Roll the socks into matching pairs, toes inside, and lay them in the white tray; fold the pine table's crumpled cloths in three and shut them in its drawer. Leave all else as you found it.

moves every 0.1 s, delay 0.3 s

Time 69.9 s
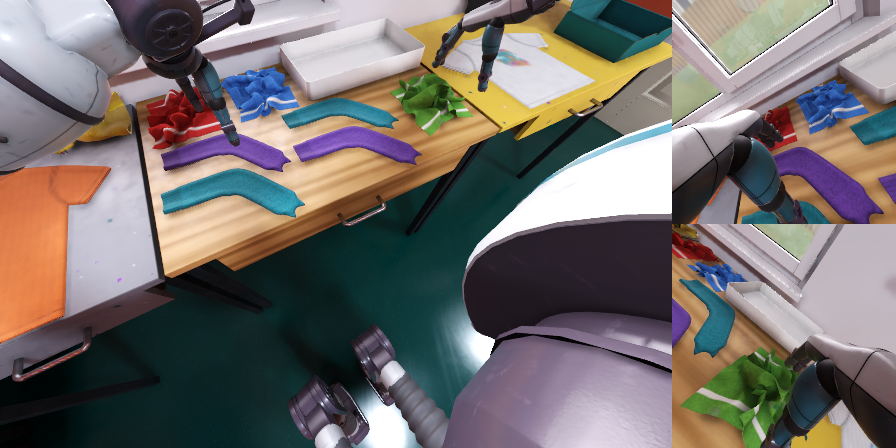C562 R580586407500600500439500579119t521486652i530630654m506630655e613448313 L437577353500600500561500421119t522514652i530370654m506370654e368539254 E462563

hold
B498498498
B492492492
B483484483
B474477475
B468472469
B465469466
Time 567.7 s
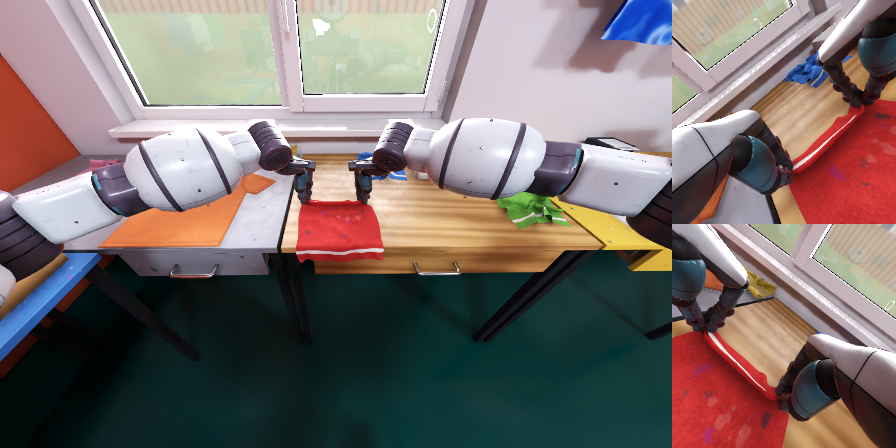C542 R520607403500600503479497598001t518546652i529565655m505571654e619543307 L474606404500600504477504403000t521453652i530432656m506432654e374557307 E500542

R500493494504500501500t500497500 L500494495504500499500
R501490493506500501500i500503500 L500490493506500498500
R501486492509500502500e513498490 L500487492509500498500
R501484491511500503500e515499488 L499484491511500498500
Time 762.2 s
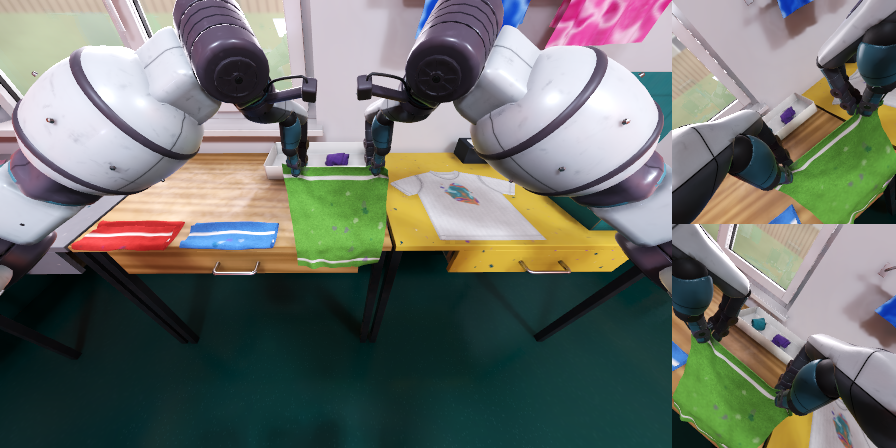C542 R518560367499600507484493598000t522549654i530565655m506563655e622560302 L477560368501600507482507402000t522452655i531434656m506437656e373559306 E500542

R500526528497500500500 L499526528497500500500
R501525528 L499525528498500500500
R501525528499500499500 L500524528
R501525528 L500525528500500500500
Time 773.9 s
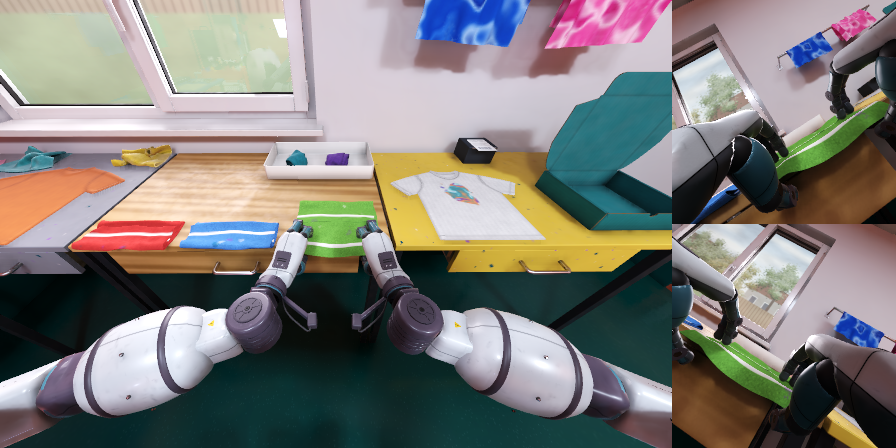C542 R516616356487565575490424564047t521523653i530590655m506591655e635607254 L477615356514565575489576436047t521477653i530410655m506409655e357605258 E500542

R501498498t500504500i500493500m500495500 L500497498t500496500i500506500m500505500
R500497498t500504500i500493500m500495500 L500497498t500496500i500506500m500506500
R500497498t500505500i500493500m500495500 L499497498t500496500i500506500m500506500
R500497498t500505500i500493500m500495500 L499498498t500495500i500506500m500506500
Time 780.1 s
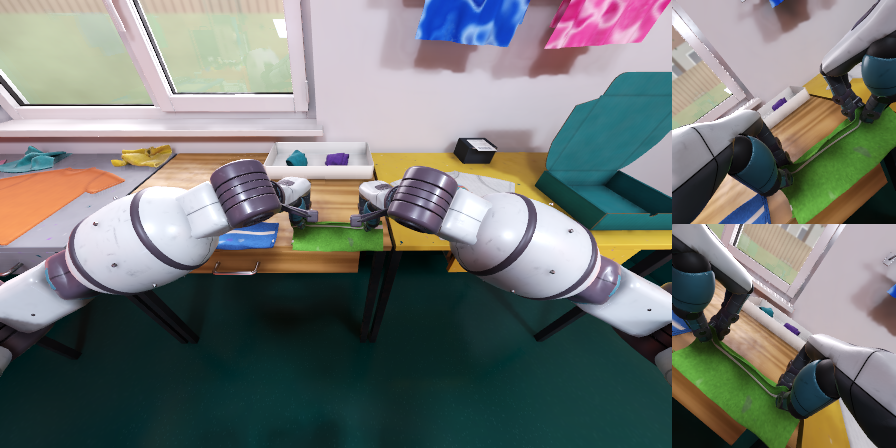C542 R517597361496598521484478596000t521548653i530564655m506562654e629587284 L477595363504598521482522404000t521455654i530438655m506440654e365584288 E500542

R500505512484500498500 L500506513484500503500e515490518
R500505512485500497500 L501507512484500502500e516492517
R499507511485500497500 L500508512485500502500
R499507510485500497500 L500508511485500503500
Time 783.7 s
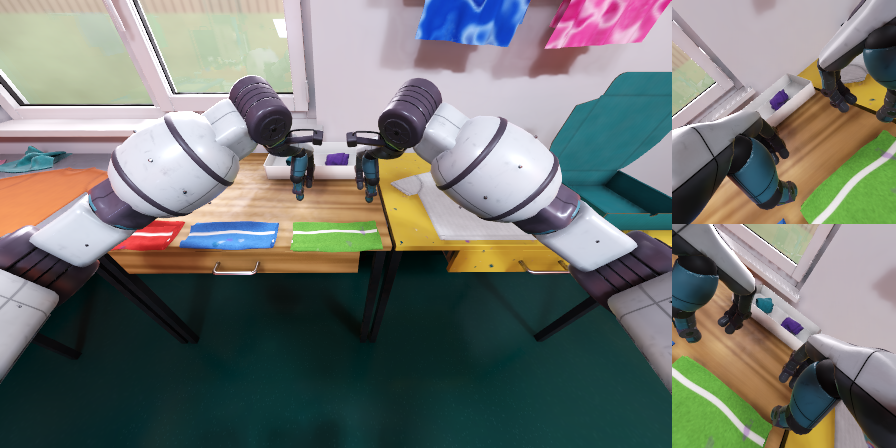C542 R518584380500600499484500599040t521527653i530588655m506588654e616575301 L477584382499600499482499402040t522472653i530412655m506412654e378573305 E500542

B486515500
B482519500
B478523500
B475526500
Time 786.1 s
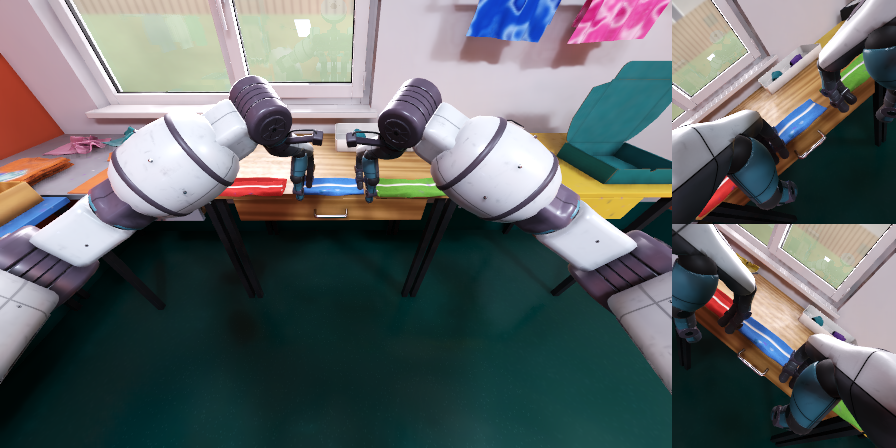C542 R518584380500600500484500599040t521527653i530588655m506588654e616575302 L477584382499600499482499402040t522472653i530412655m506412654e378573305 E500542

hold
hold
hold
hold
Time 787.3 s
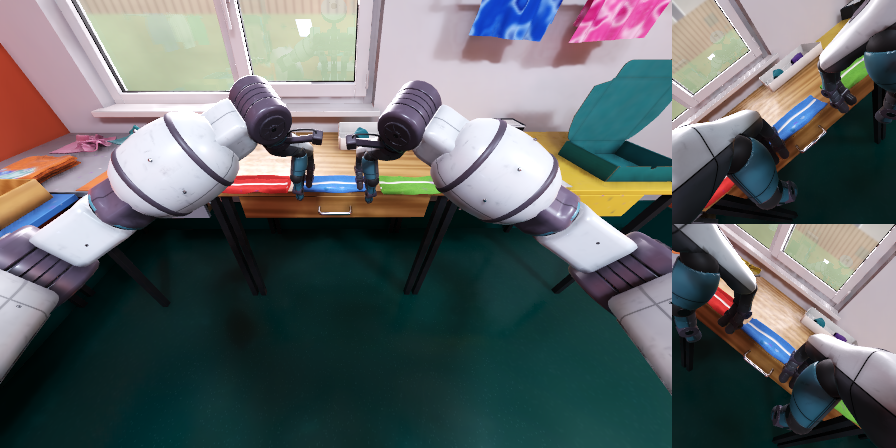C542 R517586380499600504484496599038t521529653i530587655m506587654e617577300 L477584382499600499482499402040t522472653i530412655m506412654e378573305 E500542

R489527505519502502500i500501501
R488528507519503502500
R488528508519503502500e498529484
R488529510519503502500e495529484
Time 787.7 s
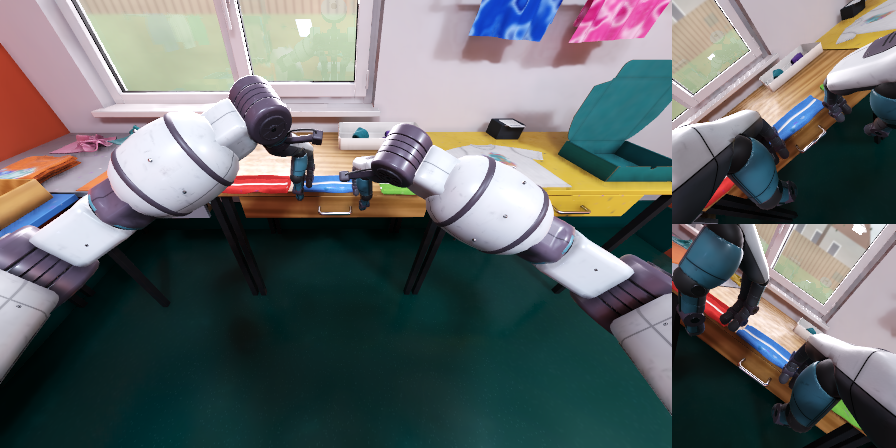C542 R513595383497596526488474596036t521530653i530587655m506586654e618586294 L477584382499600499482499402040t522472653i530412655m506412654e378573305 E500542

R487530511519503502500e491532483
R486531513520503502500e485535484
R485532516520503501500e481536485
R484533520520504501500e476535488
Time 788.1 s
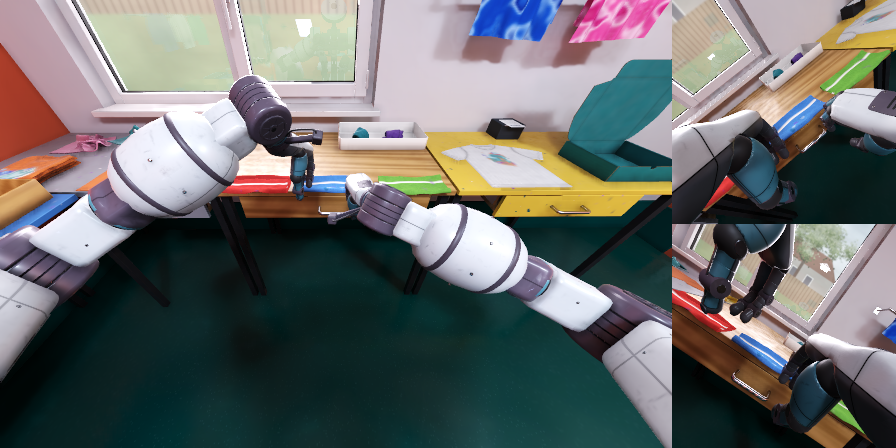C542 R508606388496586551493449586036t521530653i530586655m506586654e616599288 L477584382499600499482499402040t522472653i530412655m506412654e378573305 E500542

R484532522519504501500
R485531522518503501500
R486527521516503500500
R488522517513503500500e475517498
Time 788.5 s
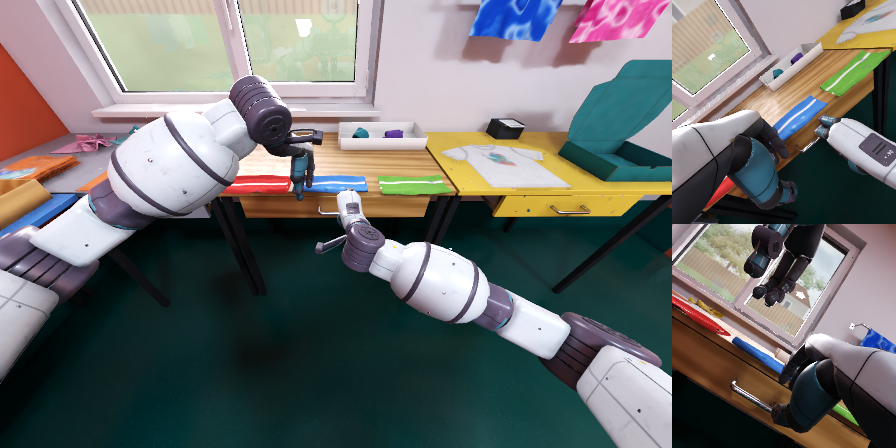C542 R502618396498569572498428569036t521530653i530586655m506586654e606613283 L477584382499600499482499402040t522472653i530412655m506412654e378573305 E500542

R491516513510502500500
R496509507
hold
hold
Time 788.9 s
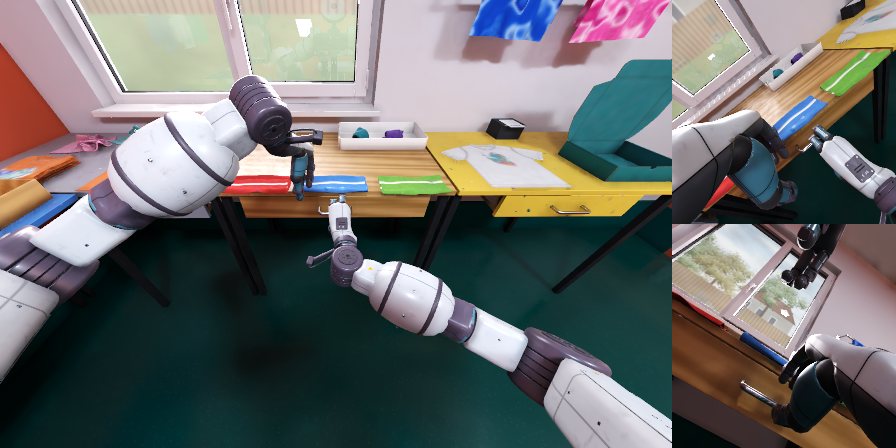C542 R497627404501554584500416554036t521530653i530586655m506586654e596620282 L477584382499600499482499402040t522472653i530412655m506412654e378573305 E500542

hold
R500500501
R499501503
R499502504
R499503504
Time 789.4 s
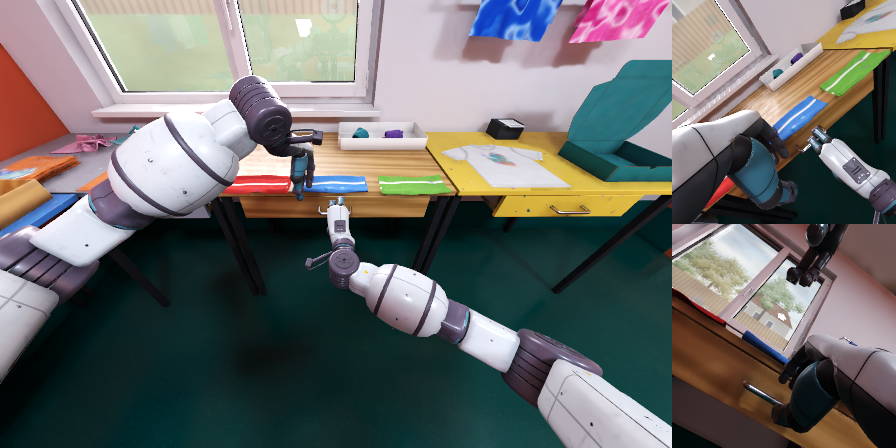C542 R497628405501553585500415553036t521530653i530586655m506586654e595621282 L477584382499600499482499402040t522472653i530412655m506412654e378573305 E500542

R498503505
R498503505
R498503505
R498503504
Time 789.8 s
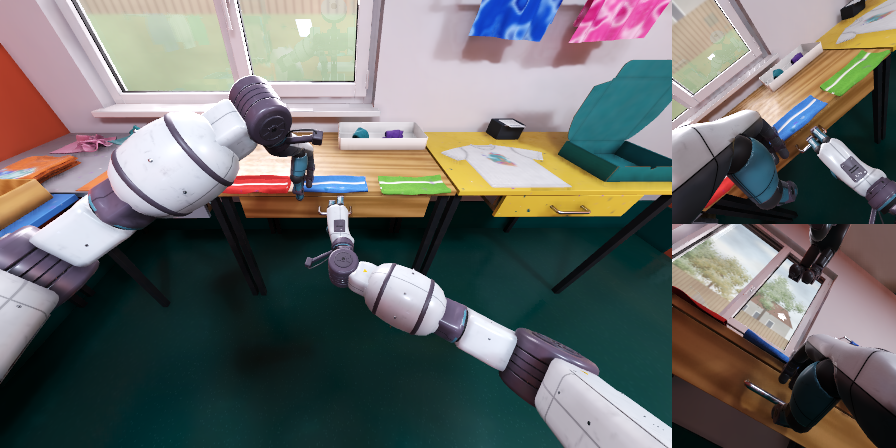C542 R496629407501553585500415553036t521530653i530586655m506586654e594621282 L477584382499600499482499402040t522472653i530412655m506412654e378573305 E500542

R499503505
R500503505
R500503505
R499503505
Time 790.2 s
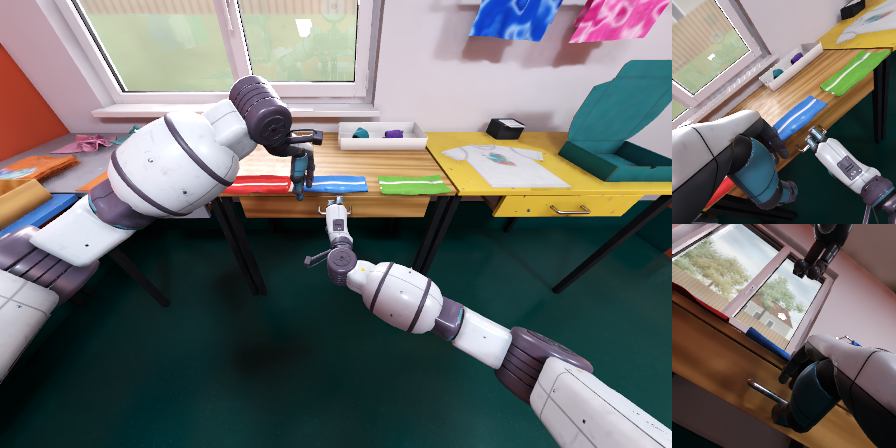C542 R495630408501553585500415553036t521530653i530586655m506586654e593621283 L477584382499600499482499402040t522472653i530412655m506412654e378573305 E500542

R500504505
R500504505
R500503505
R499502505
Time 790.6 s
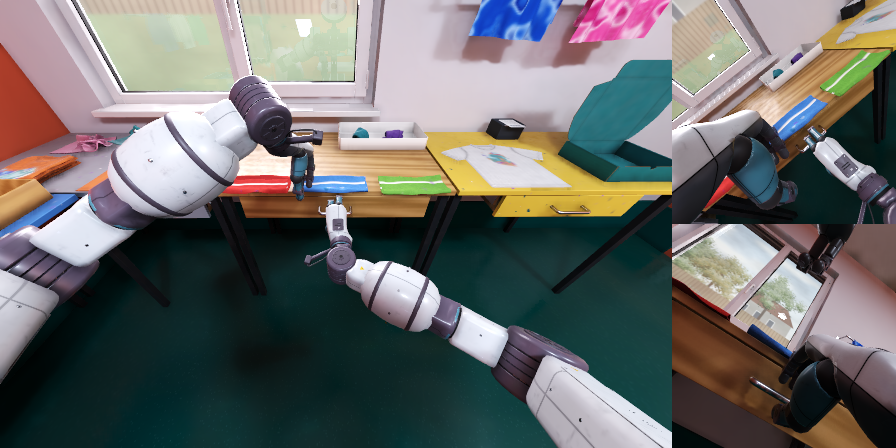C542 R495631411501553585500415553036t521530653i530586655m506586654e591622284 L477584382499600499482499402040t522472653i530412655m506412654e378573305 E500542

R500503505e498498504
R500504505e498498504
R500503505e498499503
Re498500501
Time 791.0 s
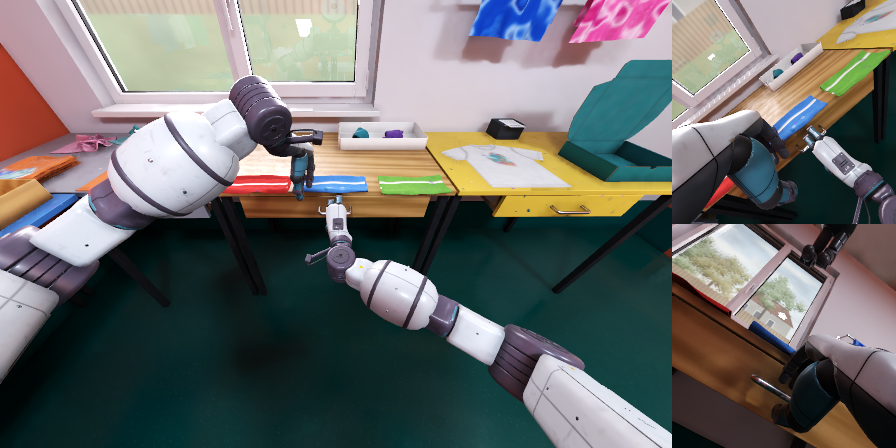C542 R495633413501553585500415553036t521530653i530586655m506586654e590621284 L477584382499600499482499402040t522472653i530412655m506412654e378573305 E500542

hold
hold
Rt500503500i500495499m500497500
Rt500505500i500493499m500496500
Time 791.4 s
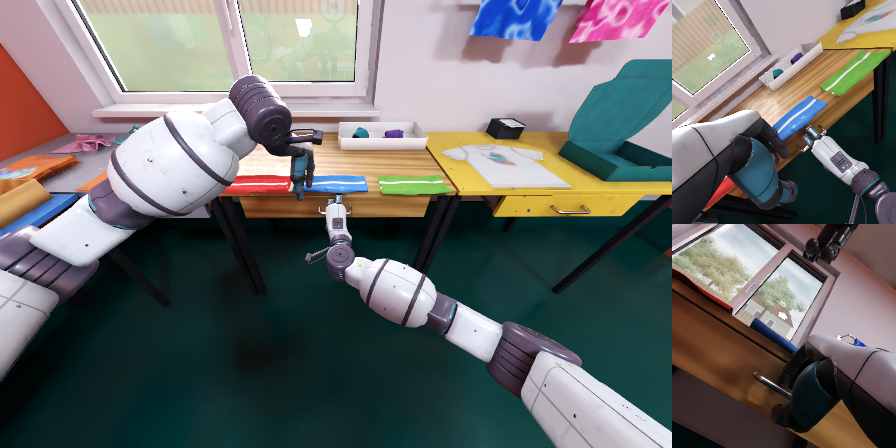C542 R495633414501553585500415553036t521530653i530586655m506586654e589621285 L477584382499600499482499402040t522472653i530412655m506412654e378573305 E500542

Ri500494500m500496500
Rt500504500i500496500m500496500
Rt500503500i500496500m500496500
Rt500503500i500495500m500496500
Rt500504500i500496500m500496500
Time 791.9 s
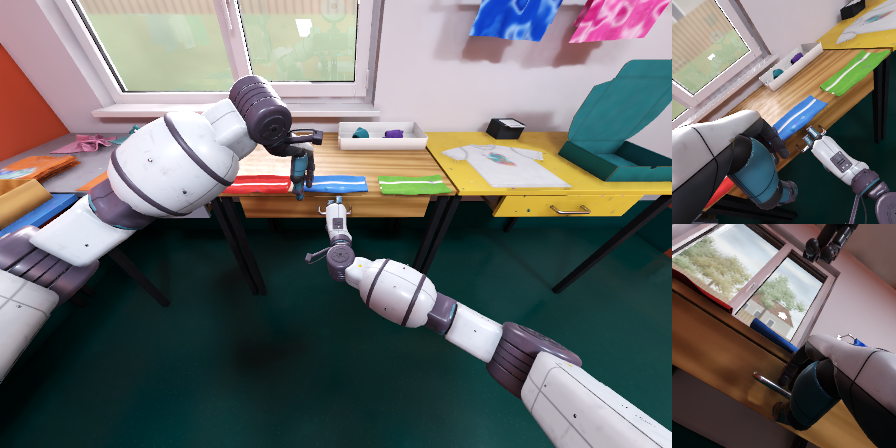C542 R495633414501553585500415553026t522535653i530580655m506582654e589621285 L477584382499600499482499402040t522472653i530412655m506412654e378573305 E500542

Rt500504500i500495500m500496500
Rt500504500i500495500m500496500
Rt500504500i500495500m500496500
Rt500504500i500497500m500496500
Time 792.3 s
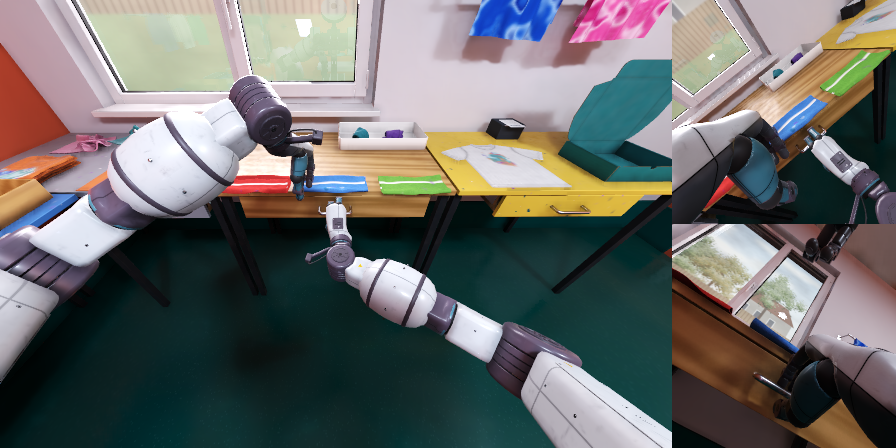C542 R495633414501553585500415553017t522539653i530575655m506577654e589621285 L477584382499600499482499402040t522472653i530412655m506412654e378573305 E500542

Rt499504500i500500499m500496500
R500501500t499504500m500501500
Rt500505498i500494498m500498499
Rt502518493i500485495m501493497
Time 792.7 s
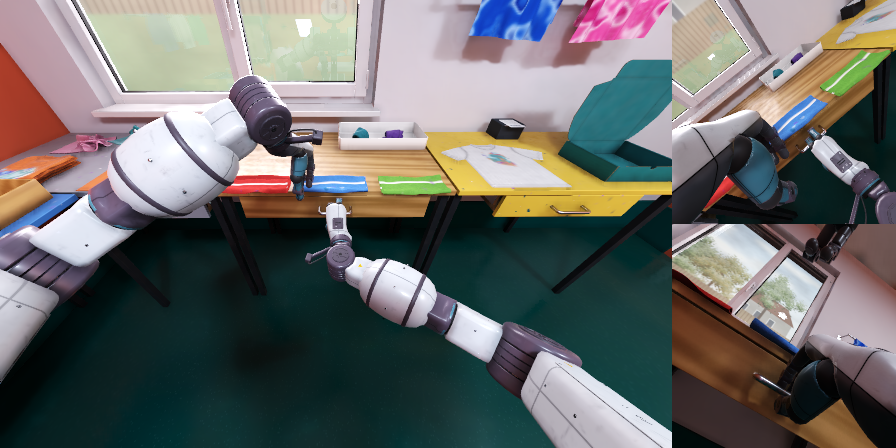C542 R495633414501553585500415553008t522543653i530571655m506572654e589621285 L477584382499600499482499402040t522472653i530412655m506412654e378573305 E500542

Rt504529487i499477491m501488495
Rt505533485i499475489m501488494
Rt504531486
Ri501479491m500492496
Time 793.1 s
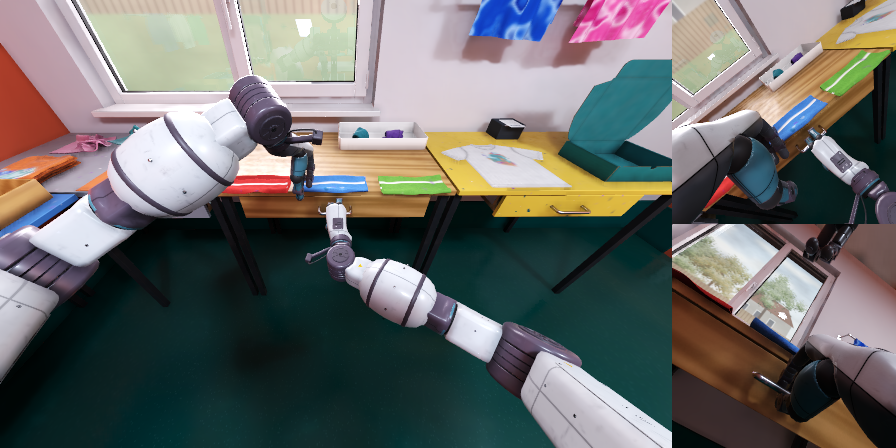C542 R495634415501553585500415553003t522547652i530570654m506571654e589621285 L477584382499600499482499402040t522472653i530412655m506412654e378573305 E500542

Rm500495498
Ri503480491
hold
hold
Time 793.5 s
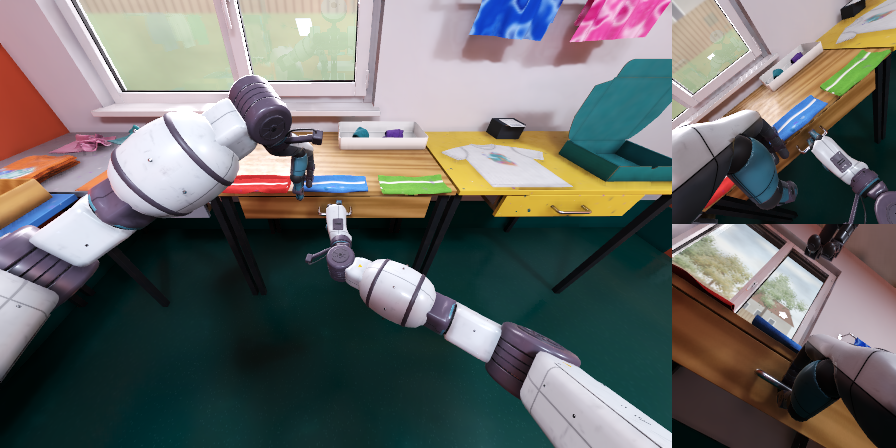C542 R495635415501554584500416554000t521551651i526565653m506565652e589621285 L477584382499600499482499402040t522472653i530412655m506412654e378573304 E500542

hold
hold
hold
Rt504528487i502479490m500495498
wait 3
Rt503529487m500494497
R499494495
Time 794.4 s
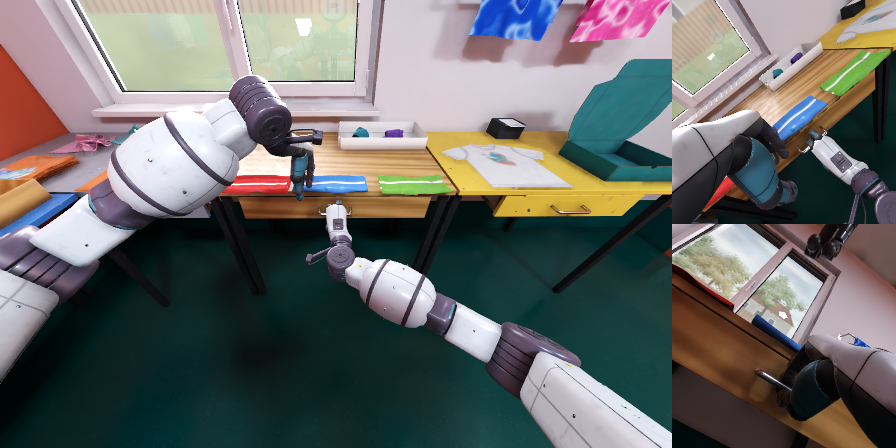C542 R496635415501554584500416554000t522552651i530565653m506564652e589621285 L477584382499600499482499402040t522472653i530412655m506412654e378573304 E500542

R499493493
R499493491
R499493489
R499493487
R499493486
R499493486501500500500
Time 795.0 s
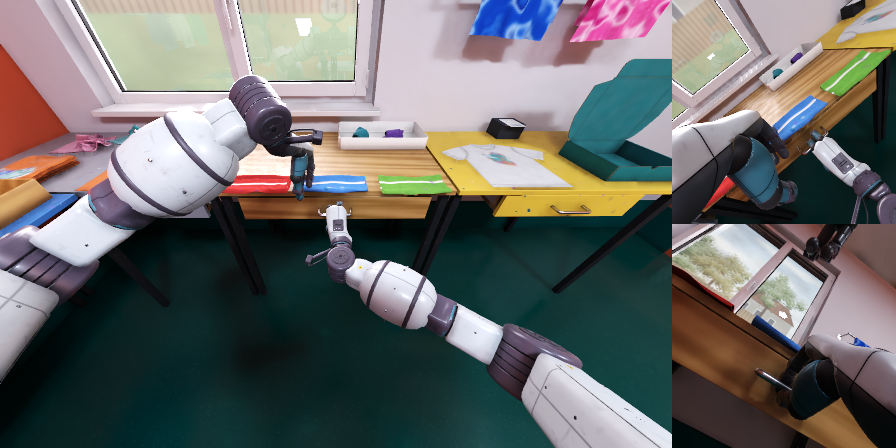C542 R496635413501554584500416554000t522552651i530565653m506564652e590622283 L477584382499600499482499402040t522472653i530412655m506412654e378573304 E500542

R499493485
R499493485
R499493485
R499493486
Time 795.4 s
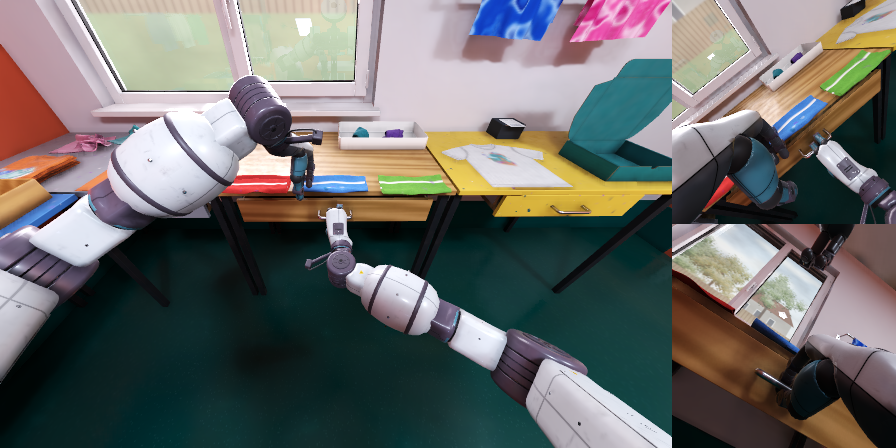C542 R496635408501553585500415553000t522552651i530565653m506564652e591623281 L477584382499600499482499402040t522472653i530412655m506412654e378573304 E500542

R499493485
R499493485
R498493485
R498493487
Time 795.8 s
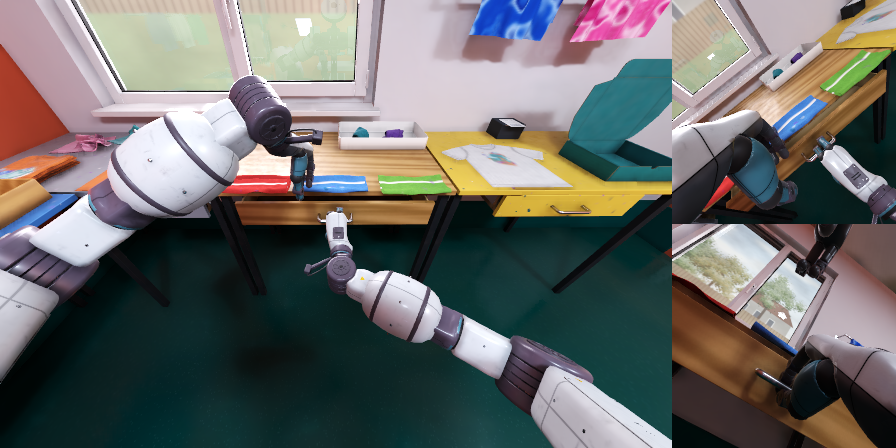C542 R496635404501553585501415553000t522552651i530565653m506564652e593625278 L477584382499600499482499402040t522472653i530412655m506412654e378573304 E500542

R499493488
R499493489
R498493491
R498493494
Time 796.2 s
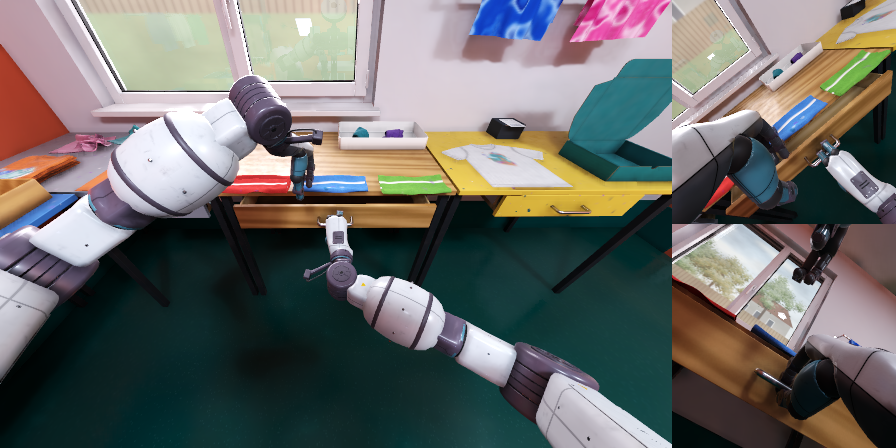C542 R496635399501553585500415553000t522552651i530565653m506564652e594626276 L477584382499600499482499402040t522472653i530412655m506412654e378573304 E500542

hold
hold
R499493496
R499493493
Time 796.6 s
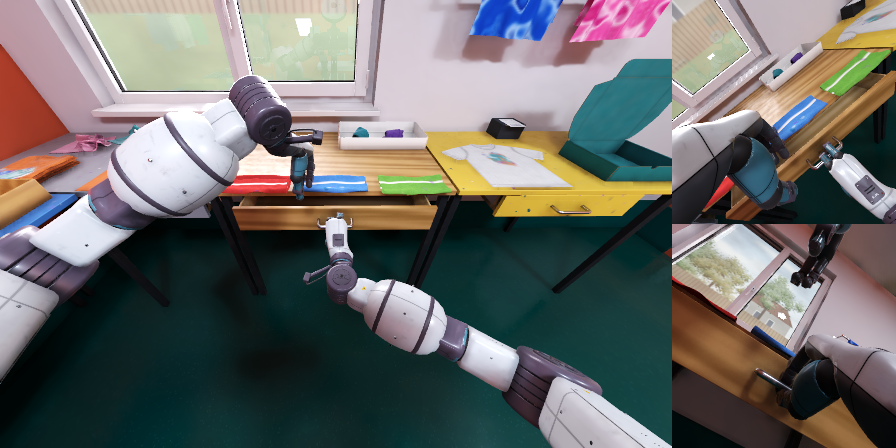C542 R496635397501553585501415553000t522552651i530565653m506564652e594626275 L477584382499600499482499402040t522472653i530412655m506412654e378573304 E500542

R498493490
R498493486
R498493482
R498493479
R498493478
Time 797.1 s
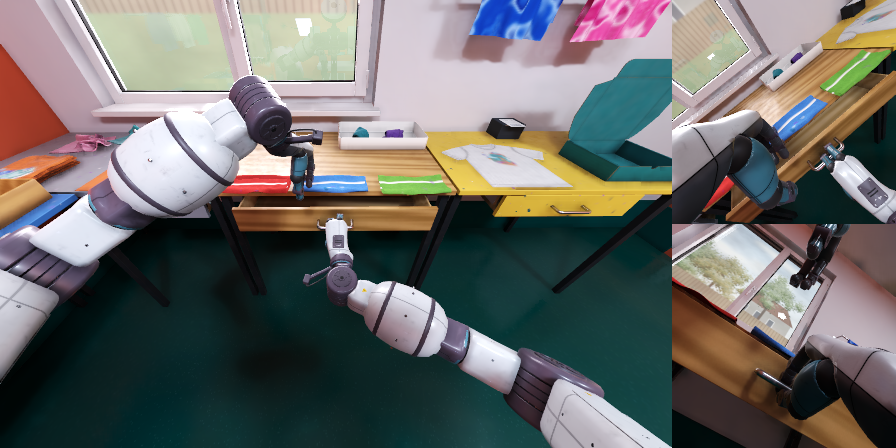C542 R496635395501553585501415553000t522552651i530565653m506564652e595627273 L477584382499600499482499402040t522472653i530412655m506412654e378573304 E500542

R498493477
R498493477
R498493477
R498493477
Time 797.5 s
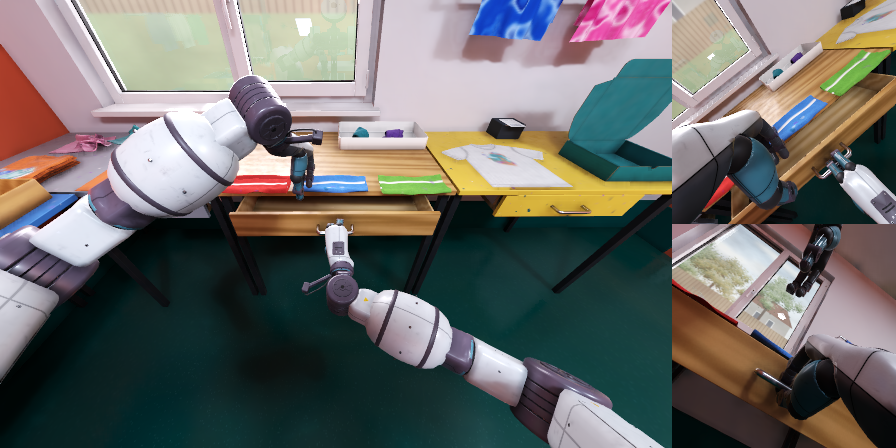C542 R496635388501553585501415553000t522552651i530565653m506564652e597629269 L477584382499600499482499402040t522472653i530412655m506412654e378573304 E500542

R498493477
R498493476
R498493477
R498493477
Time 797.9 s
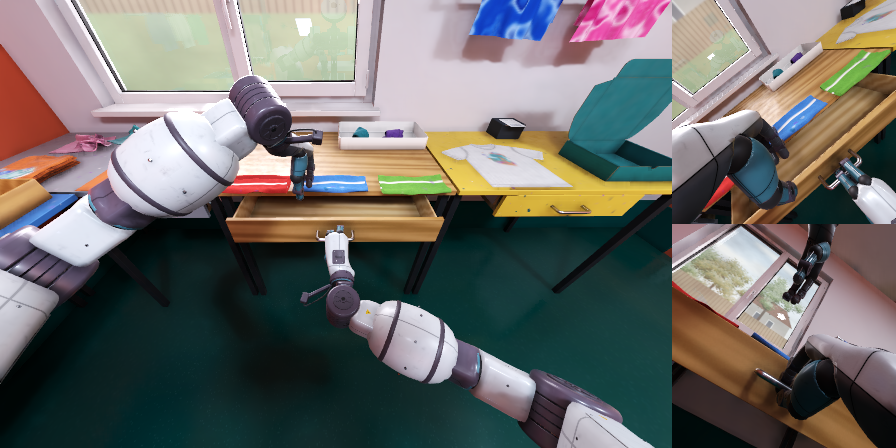C542 R495635379501553584501415553000t522552651i530565653m506564652e599631264 L477584382499600499482499402040t522472653i530412655m506412654e378573304 E500542

R497493477
R497493476
R498493476
R498493477
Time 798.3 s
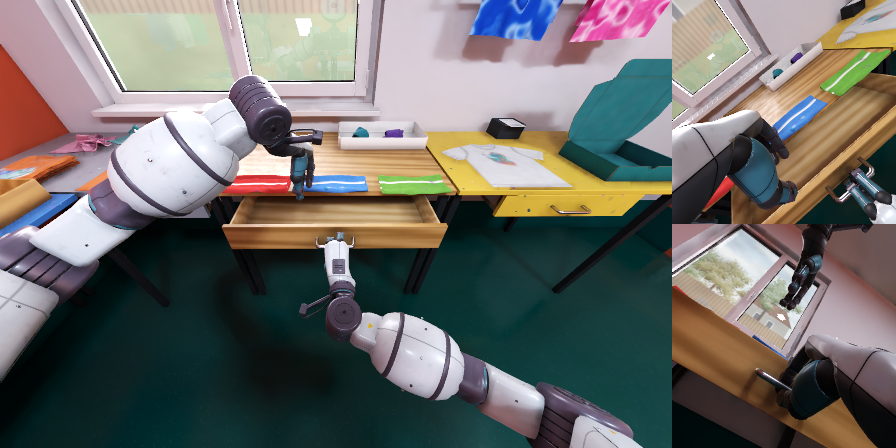C542 R495635372501553584501416553000t522552651i530565653m506564652e600633260 L477584382499600499482499402040t522472653i530412655m506412654e378573304 E500542

R498493479
R497493480
R497493483
R498493487502499500500
